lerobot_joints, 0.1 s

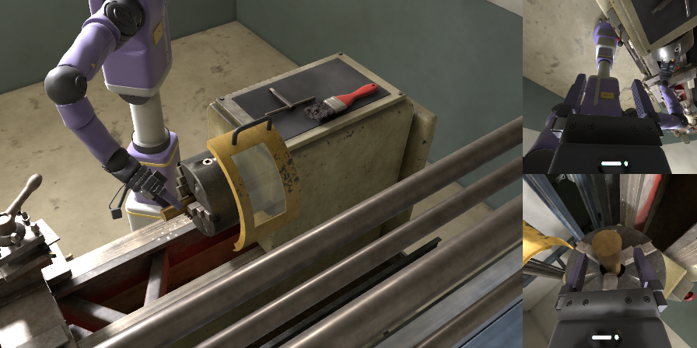R joints 42 95 -116 107 -65 -42 89, 218 -412 1123, 79 -15 -60, -48 47 -74, 68. L joints 149 -7 -135 44 -17 108 -143, 329 -9 1556, 0 0 -100, 0 -100 0, 68. Torso joints 670. Camera 585 -1279 2093, -13 72 -68, 98 18 1
{"right_j1.pos": 42.3, "right_j2.pos": 95.4, "right_j3.pos": -116.3, "right_j4.pos": 107.0, "right_j5.pos": -64.6, "right_j6.pos": -42.0, "right_j7.pos": 89.1, "right_grip.pos": 99, "left_j1.pos": 149.3, "left_j2.pos": -7.4, "left_j3.pos": -135.1, "left_j4.pos": 44.0, "left_j5.pos": -17.3, "left_j6.pos": 107.6, "left_j7.pos": -142.6, "left_grip.pos": 100, "t1.pos": 670.3}

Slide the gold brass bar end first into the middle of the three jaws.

{"right_j1.pos": 39.9, "right_j2.pos": 104.1, "right_j3.pos": -117.7, "right_j4.pos": 115.5, "right_j5.pos": -69.9, "right_j6.pos": -44.2, "right_j7.pos": 89.8, "right_grip.pos": 99, "left_j1.pos": 149.4, "left_j2.pos": -7.3, "left_j3.pos": -135.1, "left_j4.pos": 44.1, "left_j5.pos": -17.3, "left_j6.pos": 107.6, "left_j7.pos": -142.5, "left_grip.pos": 100, "t1.pos": 670.3}
